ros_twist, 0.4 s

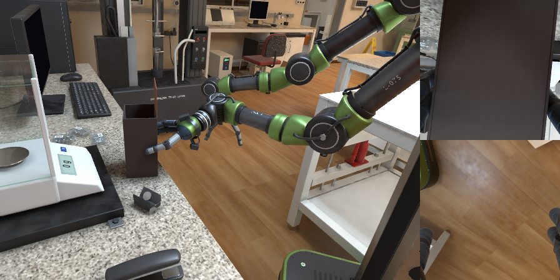R 600 -221 765, 0 0 -100, 100 0 0, 126, tips 0 -75 146, 12 74 147, -12 74 147. L 743 185 929, 85 37 -36, -40 92 -1, 105, tips 0 62 145, 12 -60 148, -12 -60 147. Camera 392 898 1355, 21 -86 -47, -96 -27 8

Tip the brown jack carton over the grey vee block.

right_twist: {linear: {x: 0.000, y: 0.000, z: 0.000}, angular: {x: 0.00, y: 0.00, z: 0.00}}
right_gripper: {position: 0.126}
right_thumb: {thumb_x: 0.000, thumb_y: 0.000, thumb_z: 0.000}
right_index: {index_x: 0.000, index_y: 0.000, index_z: 0.000}
right_middle: {middle_x: 0.000, middle_y: 0.000, middle_z: 0.000}
left_twist: {linear: {x: 0.001, y: 0.001, z: 0.000}, angular: {x: 0.00, y: 0.00, z: 0.02}}
left_gripper: {position: 0.090}
left_thumb: {thumb_x: 0.000, thumb_y: 0.000, thumb_z: 0.000}
left_index: {index_x: 0.000, index_y: 0.000, index_z: 0.000}
left_middle: {middle_x: 0.000, middle_y: 0.000, middle_z: 0.000}
